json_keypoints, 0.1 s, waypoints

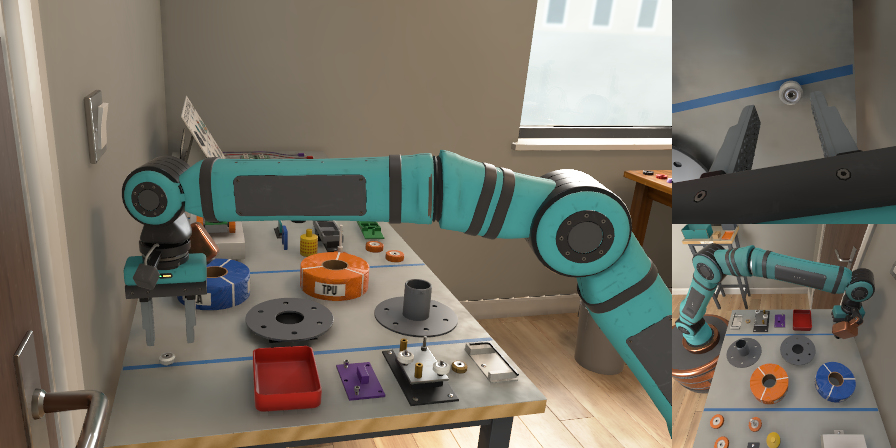R 970 -171 47, 0 0 -100, 99 11 0, 46. Base. Camera 818 615 494, -11 -94 -32, -99 10 4
{"arm": {"points": [970.3, -171.2, 166.5, 937.3, -174.9, 46.6, 1003.0, -167.6, 46.5]}, "base": [0.0, 0.0, 0.000]}

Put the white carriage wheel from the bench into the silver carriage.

{"arm": {"points": [972.6, -169.7, 133.7, 940.0, -175.0, 13.7, 1005.7, -167.6, 13.8]}}
